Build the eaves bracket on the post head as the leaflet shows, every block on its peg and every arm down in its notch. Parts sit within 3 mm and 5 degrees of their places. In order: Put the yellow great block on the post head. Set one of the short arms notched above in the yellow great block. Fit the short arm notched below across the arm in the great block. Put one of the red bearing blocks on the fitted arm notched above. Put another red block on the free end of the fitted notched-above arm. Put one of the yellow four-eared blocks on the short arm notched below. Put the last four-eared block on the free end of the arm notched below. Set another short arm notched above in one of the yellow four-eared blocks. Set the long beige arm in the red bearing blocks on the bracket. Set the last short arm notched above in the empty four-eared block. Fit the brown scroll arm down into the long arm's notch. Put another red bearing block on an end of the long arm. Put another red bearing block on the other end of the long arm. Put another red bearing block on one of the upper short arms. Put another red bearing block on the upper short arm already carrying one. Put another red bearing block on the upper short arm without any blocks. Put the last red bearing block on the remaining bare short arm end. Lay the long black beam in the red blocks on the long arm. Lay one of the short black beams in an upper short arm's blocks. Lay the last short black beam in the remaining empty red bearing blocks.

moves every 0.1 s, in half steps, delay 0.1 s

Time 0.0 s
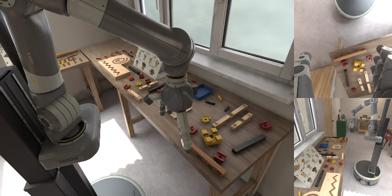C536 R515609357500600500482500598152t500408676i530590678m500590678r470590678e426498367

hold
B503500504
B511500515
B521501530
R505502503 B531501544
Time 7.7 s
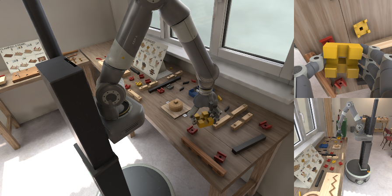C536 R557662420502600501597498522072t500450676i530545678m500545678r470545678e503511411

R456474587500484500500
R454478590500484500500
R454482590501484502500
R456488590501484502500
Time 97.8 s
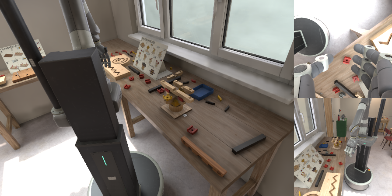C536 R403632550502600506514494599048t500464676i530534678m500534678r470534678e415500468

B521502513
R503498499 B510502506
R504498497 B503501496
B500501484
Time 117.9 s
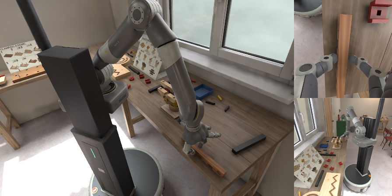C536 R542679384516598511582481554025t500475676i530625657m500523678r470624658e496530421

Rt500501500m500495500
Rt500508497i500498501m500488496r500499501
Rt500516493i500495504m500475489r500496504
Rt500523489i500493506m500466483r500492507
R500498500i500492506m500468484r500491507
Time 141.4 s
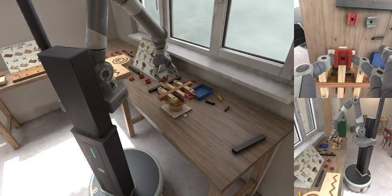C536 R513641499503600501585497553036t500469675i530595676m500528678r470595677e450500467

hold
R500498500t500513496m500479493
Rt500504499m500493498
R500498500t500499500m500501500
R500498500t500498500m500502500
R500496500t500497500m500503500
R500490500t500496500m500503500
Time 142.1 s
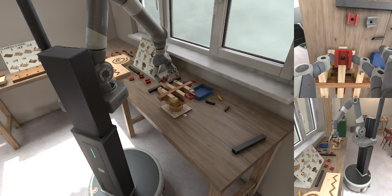C536 R513641499503600501585497553040t500468676i530595676m500531678r470595677e450500467

R500482500t500487500i500514492m500512500r500515492
R499474502i500517491r500522487
R490470513500502500500t500491500i500517490r500522486
R479472527501504498500i500515490r500515489
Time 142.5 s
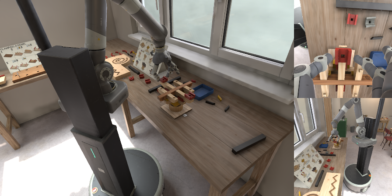C536 R513636499503600501585497553061t500457676i530608669m500541678r470611668e447499464

R463482550501506498500i500513490r500510492
R450494568501506498500i500510492
R442506580501508498500r500504497
R439512582502508497500
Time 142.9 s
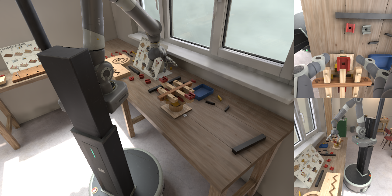C536 R505633509505600502587495550065t500455676i530622659m500543678r470622659e443498464

R439516582502508497500r500501499
R438520579502508497500i500501499
R440524580504508498500
R440524580503508499500
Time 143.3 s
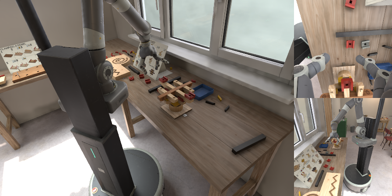C536 R492637527508600502590492544065t500455676i530624658m500543678r470624657e442499470

R441526579503508499500
R441528579504508498500
R439530578502508497500
R441532579502508497500
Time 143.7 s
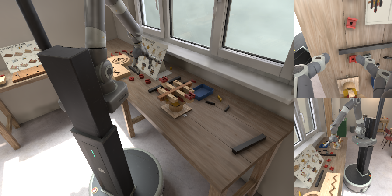C536 R479643545509600503592490537065t500455676i530624657m500543678r470625657e441502482

R441534579504508498500
R442534577504508498500
R443536575502508497500
R443540575502508497500
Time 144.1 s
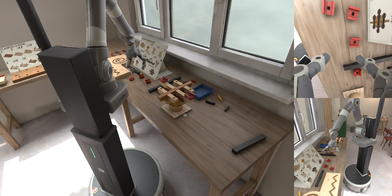C536 R466650562512599503594488531065t500455676i530624657m500543678r470625657e438509496

R444544576504506498500
R446546573504506498500
R451548566502506497500
R457550556502506497500
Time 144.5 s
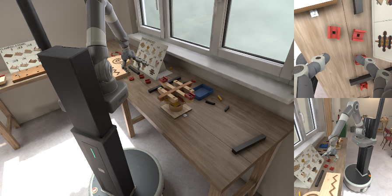C536 R453660579514599503596486525065t500455676i530624657m500543678r470625657e431518511

R473542537
R487532518
R497516505
hold
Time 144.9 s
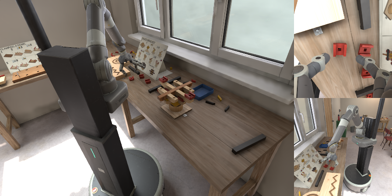C536 R447669587516599503596484523065t500455676i530624657m500543678r470625657e426527520

R500500500
hold
R500502500t500504500m500496500
R501520498502502501500t500505500m500495500
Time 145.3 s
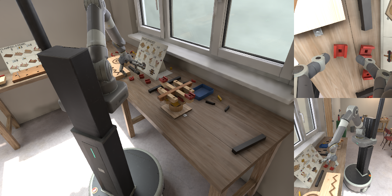C536 R446670588516599503596484523065t500455676i530624657m500543678r470625657e426527521

R501538498m500495500
R503544499t500505500m500495500
R500536500t500505500m500495500
R498526499t500505500m500495500
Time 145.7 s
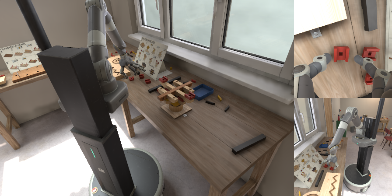C536 R447676588515599504596484522056t500459676i530624657m500538678r470625657e426531524

R500516500t500505500m500495500
R500510500t500505500m500495500
Rt500505500m500495500
R500500500t500505500m500495500
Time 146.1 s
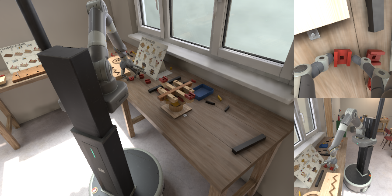C536 R447681587515599504596484522044t500465676i530624657m500532678r470625657e426534526

Rt500505500m500495500
Rt500505498i500498502m500491497r500498502
Rt500511497i500493506m500481494r500493506
Rt500517494i500493506m500473489
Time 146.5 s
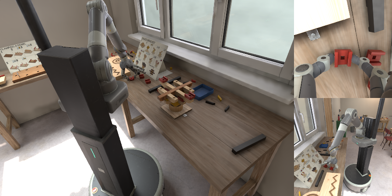C536 R447681587515599504596484522038t500468676i530624658m500529678r470624658e426534526

R500496500i500492506m500475491r500492506
R500492500t500518494i500492506m500474491r500492506
R500482500i500492506m500475491r500492506
R501470498i500492505r500492505
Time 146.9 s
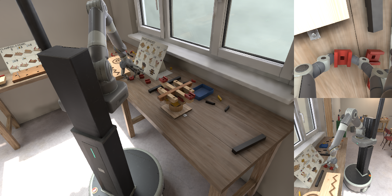C536 R447679588515599504596484522036t500468675i530613666m500528677r470613666e426533525

R507450492i500492505r500492505
R515434483i500492505r500492505
R530426467500498500500i500492505r500492505
R542424450500496500500i500492504r500492504
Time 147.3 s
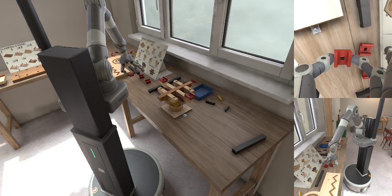C536 R449668585515599504596484522036t500468675i530604672m500528677r470605672e427526519

R552430441497494501500
R559438433497494501500
R563446431498496499500i500496501r500496501
R563450426498496499500
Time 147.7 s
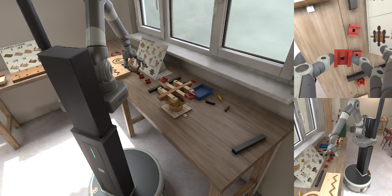C536 R461653571515599505595484526036t500468675i530597675m500528677r470597675e432514505

R565456425497494501500
R567460424497494501500
R567464424498494499500
R568466422500494500500
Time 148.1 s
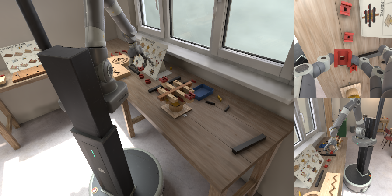C536 R477642553515599506594484531036t500468675i530594676m500528677r470594676e438504486

R568468422500494500500
R568470422498494499500
R568472422497494501500
R569476420497494501500
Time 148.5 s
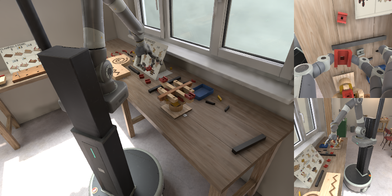C536 R490636537515599507592484535036t500468675i530594676m500528677r470594676e440500475

R572478420498494499500
R569480420498494499500
R569480420498494499500
R570482419498494499500
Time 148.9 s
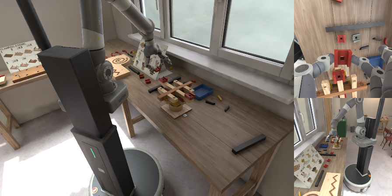C536 R505631520514599507590484540036t500468675i530594676m500528677r470594676e441498465

R572484420500494500500
R572486420500494500500
R570490419498494499500
R571494417498494499500
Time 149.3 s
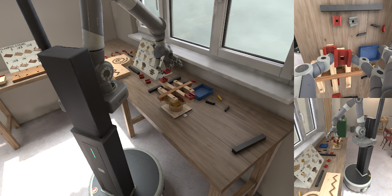C536 R521628502514599508588484544036t500468675i530594676m500528677r470594676e443498461

R573496418498494499500
R570500419498494499500
R570504419498494499500
R570512419498494499500
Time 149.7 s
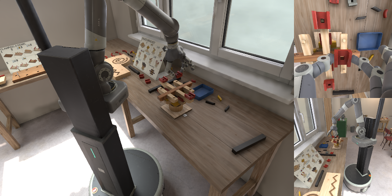C536 R537628484513599508586484549036t500468675i530594676m500528677r470594676e449499461

R566524426
R556534435501496498500
R535538458
R517534480498498499500
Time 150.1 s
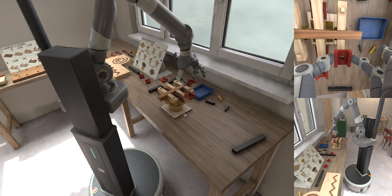C536 R550634469513599509584484552036t500468675i530594676m500528677r470594676e462503463

R505520496
hold
hold
R498498499501500498500
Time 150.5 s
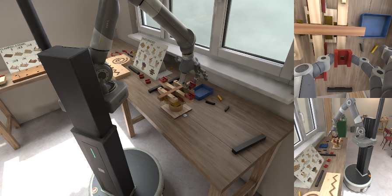C536 R551637467513599508584485553036t500468675i530594676m500528677r470594676e467505464

hold
hold
R499504502498500503500
R501508503494500506500
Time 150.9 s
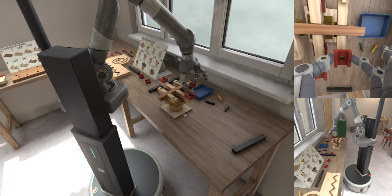C536 R551637467514599508584484553036t500468675i530594676m500528677r470594676e466505463

R501510503
R502512501499500502500
R500514500
R500514500
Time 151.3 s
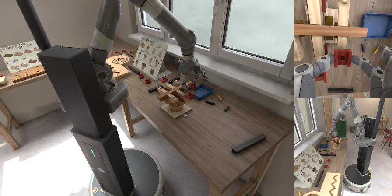C536 R551640468511599506584488553036t500468675i530594676m500528677r470594676e469506465

R500508500
hold
hold
hold
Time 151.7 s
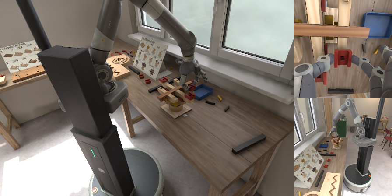C536 R551641467511599506584488553036t500468675i530594676m500528677r470594676e470507466

R499498502
R499494502
R499490502
R500486500
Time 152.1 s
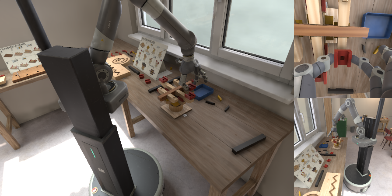C536 R551640468511599506584488553036t500468675i530594676m500528677r470594676e470507466

R501484498
R501486498
R500490500
R500492500
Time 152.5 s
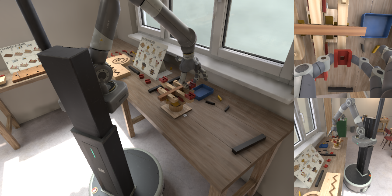C536 R551637468511599506584488553036t500468675i530594676m500528677r470594676e468506465

R500496500
hold
hold
R500506500
R500512500502498501500
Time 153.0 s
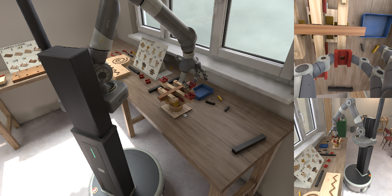C536 R551637468511599506584488553036t500468675i530594676m500528677r470594676e467505465

R500514500
R500514500
R500514500
R500512500
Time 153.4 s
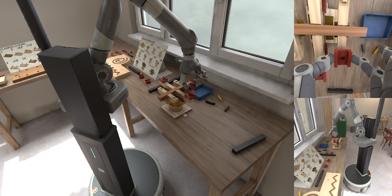C536 R551639468510599507584488554036t500468675i530594676m500528677r470594676e469506465

R500508500
hold
hold
R500498500t500514496m500481495
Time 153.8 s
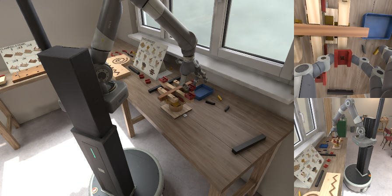C536 R551641468510599507584488554036t500468675i530594676m500528677r470594676e471507465

Rt500505499m500493499
R500498500t500499500m500501500
R500498500t500498500m500501499
R500496500t500497500m500502499
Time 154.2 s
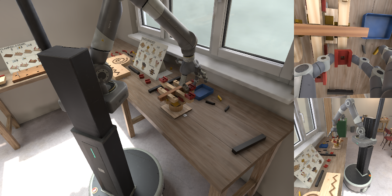C536 R551641468510599507584488554038t500468676i530594676m500529678r470594676e470507465

R500492500t500496500m500503500
R500482500t500487500i500513493m500514500r500514493
R498472503t500489500i500522488m500512500r500517491
R489464514m500509500r500521488
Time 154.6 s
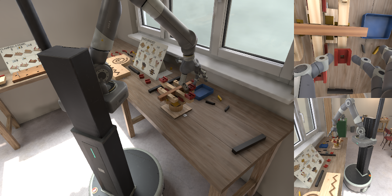C536 R552639467510599507583488554048t500463676i530596675m500534678r470597675e469506465

R477460530500502500500i500513491r500515490
R461456553503504499500i500511492r500512491
R448456571504504500500i500509493r500508493
R440462580503502502500r500506495
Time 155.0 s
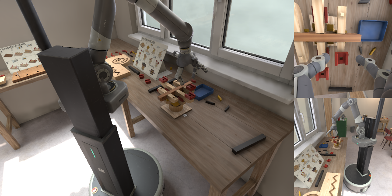C536 R547630474511599508584486552065t500455676i530618662m500543678r470618662e460502464

R437472584503502502500
R437482588503504502500i500502498
R437492588503504502500
R435508587503502502500i500504496
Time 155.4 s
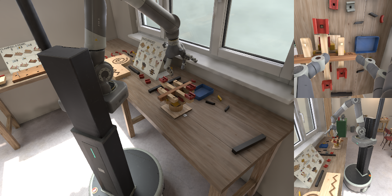C536 R533624493511599510586485549065t500455676i530622660m500543678r470625657e448499461

R436522585503504502500
R441540581503504502500
R445556574506502501500i500504496
R453574563
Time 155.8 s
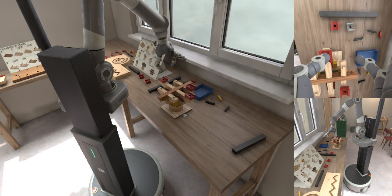C536 R519628512510599512587485547065t500455676i530622659m500543678r470625657e445499464

R463586550504502500500
R472598539
R481602528
R488602516
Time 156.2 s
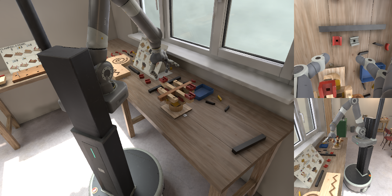C536 R511647524510599514588485545065t500454676i530622659m500543678r470625657e452503477

R493594508
R496574502
R500550500
R501524498
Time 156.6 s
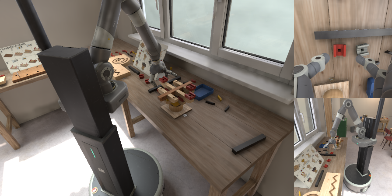C536 R508667526510599514588485545065t500454676i530622659m500543678r470625657e464511488

hold
hold
hold
R500520500502502501500t500504500i500503497m500496500
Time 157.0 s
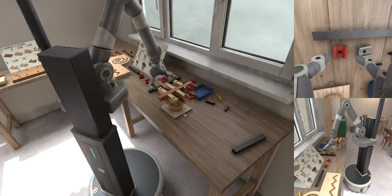C536 R508670526510598514588484545065t500454676i530622659m500543678r470625657e467513489

R500538500t500505500
R501542498m500495500
R500536500t500505500m500495500
R500526500t500505500
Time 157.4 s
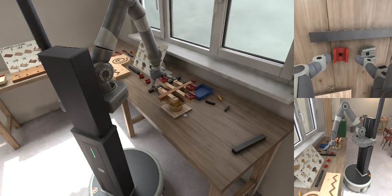C536 R508676526510598515588485544058t500458676i530621660m500539678r470625657e472517491

R500518500m500496500
R500510500t500505500m500496500
Rt500505500m500496500
Rt500505500m500496500
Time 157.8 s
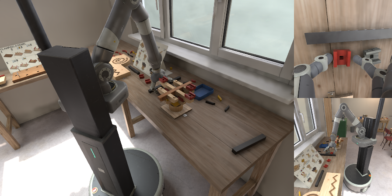C536 R508681526510598515588485544049t500463676i530621660m500535678r470625657e476520492

Rt500505500m500496500
Rt500505500m500496500
Rt500501500m500496500
Rt500505499i500502498m500492498r500498502
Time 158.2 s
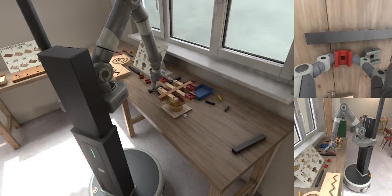C536 R508681526510598515588485544040t500468676i530621660m500531678r470625657e476520492

Rt500511496i500499501m500482494r500493506
R500502500t500517495i500495504m500474491r500493506
Rt500517495i500493506m500476492r500492506
Rt500517495i500492506m500475492r500492506
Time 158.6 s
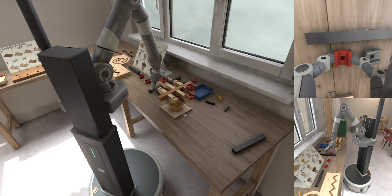C536 R508681526510598515588485544037t500469675i530618663m500528677r470619662e476520492

Ri500493505r500492506
Ri500495503r500492505
Rt500517495i500499501r500492505
R500496500i500501499r500492505
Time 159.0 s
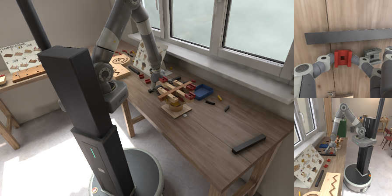C536 R508681526510598515588485544036t500469675i530606672m500528677r470609669e476520492

R500490500r500492505
R500480500r500492504
R500470500
R503454499
